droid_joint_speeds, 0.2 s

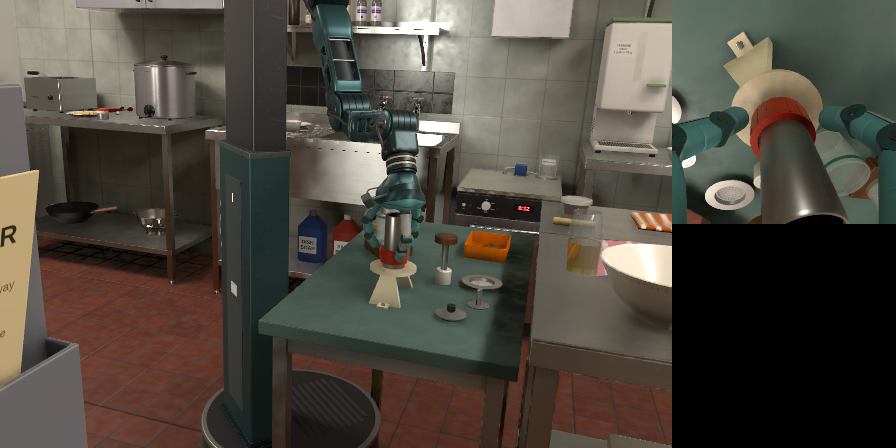R joints 98 28 70 -5 -68 -171, 6 -478 910, 5 16 -99, 29 94 17, 65, tips 0 -41 152, 35 20 152, -35 20 153. Torso joints 803. Base. Camera -676 -1467 1278, 46 85 -26, 88 -47 3

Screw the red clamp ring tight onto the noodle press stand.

[0.01, 0.02, -0.24, 0.01, 0.22, -0.01, 0.56, 0.000, -0.003, 0.005, 0.000, 0.000, 0.000, 0.000, 0.000, 0.000, 0.000, 0.000, 0.000, 0.00]
